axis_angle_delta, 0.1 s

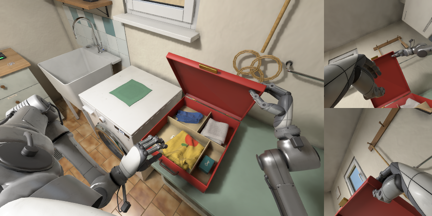R 628 -77 436, 34 94 7, 78 -33 53, 5, tips 17 41 133, 25 62 135, 6 62 134, -11 62 132. L 366 158 256, 81 -45 -39, -40 9 -91, 36, tips 14 -25 135, 25 -77 135, 7 -77 135, -11 -77 131. Base. Head 26 46. Camera 126 37 762, 63 30 -72, 44 -90 0

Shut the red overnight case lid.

right position: -2.4 0.5 -1.9; rotation: -0.43 -0.77 0.47 4.7; gripper: 0.0; thumb: 0.1 1.6 -0.5; index: -0.2 -0.9 -0.3; middle: 0.1 -0.4 -0.1; ring: 0.0 -0.5 -0.2
left position: 0.0 0.0 0.0; thumb: 0.0 0.0 0.0; index: 0.0 0.0 -0.1
base: 0.0 0.0 0.0
